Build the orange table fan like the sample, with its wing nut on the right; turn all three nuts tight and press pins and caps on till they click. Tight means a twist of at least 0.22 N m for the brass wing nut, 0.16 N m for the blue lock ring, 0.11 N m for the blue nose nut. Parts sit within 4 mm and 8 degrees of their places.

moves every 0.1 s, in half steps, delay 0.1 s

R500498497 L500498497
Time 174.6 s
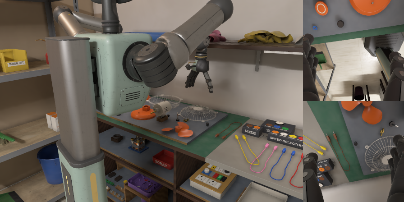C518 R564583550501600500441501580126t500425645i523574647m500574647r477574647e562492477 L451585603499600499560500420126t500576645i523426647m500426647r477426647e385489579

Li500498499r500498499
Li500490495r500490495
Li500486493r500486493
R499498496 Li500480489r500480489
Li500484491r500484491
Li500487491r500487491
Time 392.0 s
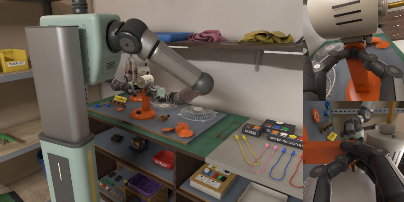C518 R495606609422500563496400494000t500494641i523488637m500509648r477510648e553564493 L482606623581498441443525422014t500517644i523413642m500485646r477413642e374560615

R494492497481500515500
R494490497468500527500
R494490497475500520500m500475486r500470483
hold
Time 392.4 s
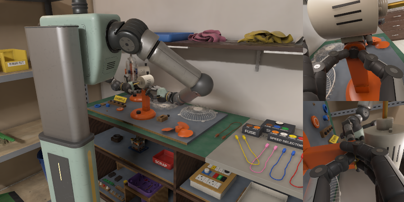C518 R495605609423499563507401507000t500494641i523488637m500509648r477510648e553565492 L482606623581498441443525422014t500517644i523413642m500485646r477413642e374560615

hold
Rt500523485m500480491r500477489 Lt500472485m500545465
Rt500508496m500493497r500492497 Lt500490496i500499500m500519492r500499500
Rt500499500m500501500r500501500 Lt500501500m500500501
Ri500501500 Lm500499500
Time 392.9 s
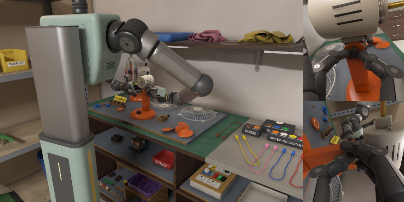C518 R495605609423499564508401509000t500493642i523488637m500509648r477510648e553565492 L482606623581498441443525421016t500519644i523413642m500485646r477413642e373560615

Rm500501500r500501500
Rt500501500i500502501m500501500r500501500 L500498497t500500499m500499499
Rt500499500i500504501m500503500r500503500 Lt500502500m500498500
Rt500493500i500513504m500507499r500508499 Lt500506500i500495497m500492499r500495497
Rt500489501i500520506r500508498 Lt500507501i500490493m500493500r500490493
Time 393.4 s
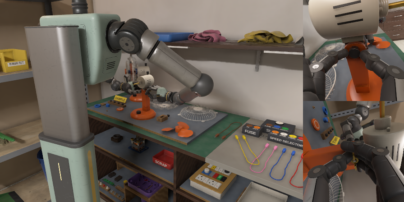C518 R494605609423499563509401510004t500490642i523491638m500511648r477512648e553565492 L482606623581498442444526421021t500521644i523413641m500483646r477413641e373560615

Rt500488502i500520507m500504499r500506498 Lt500508501i500490493r500490493
Rt500492502i500515505r500501499 Lt500508502i500490492r500490492
Rt500498502i500510504r500498500 Lt500505501i500493494r500495496
Rt500501501 Lt500500501r500496496
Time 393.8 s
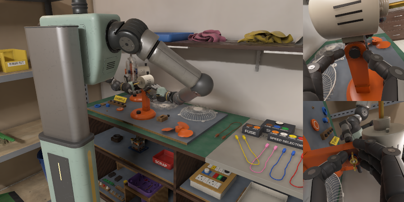C518 R494604609423499563509401510019t500480644i523510644m500516647r477519646e553565492 L482606623581498442444526421033t500527645i523403634m500477646r477403634e373560614

Rt500503501 Lt500497500i500497497r500497497
Li500497497r500497497
Rt500502500 Lr500497498
Ri500501500 Li500496496
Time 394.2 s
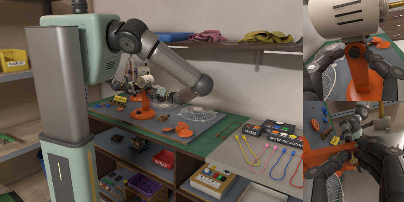C518 R494604609423499563509401510017t500482645i523515646m500516647r477516646e553565492 L482606623581498442444526421033t500527645i523400632m500476646r477401632e373560614

Lt500498499r500496496
hold
Lr500498498
Lt500499500
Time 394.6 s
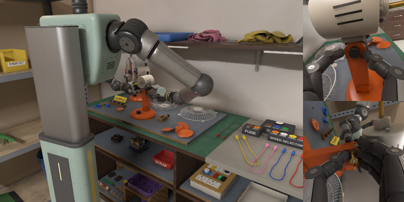C518 R494604609423499563509401510017t500482645i523516646m500516647r477516646e553565492 L482606623581498442444526421031t500525644i523400632m500476646r477397629e373560614

L496498498
R505498493 L491498502t500500501
R515498487 L481498509
R527498476e512482486 L468498518
R538498465496502498500t500498500i500502500m500502500r500502500 L455500528501500501500
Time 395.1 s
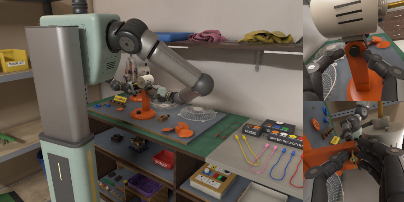C518 R496605608423499563509401510017t500482645i523516646m500516647r477516646e553564491 L480606624581498442444526421031t500525645i523400632m500476646r477397629e373560615

R546498458489508494500t500495500i500506500m500505500r500505500 L446500530504500510500
R552500453481516491500m500506500 L441498530508498520500
R553498449475522490500t500496500r500504500 L437496525513498529500
R552498447471526489500 L432496524517496536500e437436520
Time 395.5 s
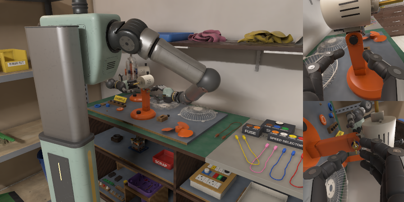C518 R507605598429510569505402520025t500478645i523521646m500521647r477520646e559553477 L468606631582509443442523422031t500525645i523400632m500476646r477397629e363552618

R553498449469530487500m500501500 L432496524518494540500
R555498450469530487500t500499500 L432498524518494540500
R552498450472530487500 L435498524517494539500
R553500451472532487500 L437498525517494539500
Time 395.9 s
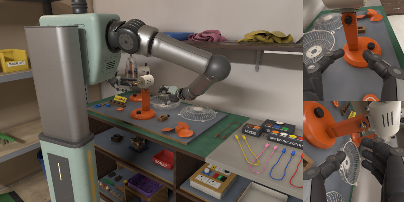C518 R519605587447533578504409541028t500477645i523522646m500522647r477522647e562537464 L454607637577539449440516422031t500525645i523400632m500476646r477397629e350538620

R553500451472532487500 L435498524517492539500
R553500451474532489500 L434498523518492540500
R550500451476534489500 L435498521519492539500
R552500450475534488500 L437498523518492538500
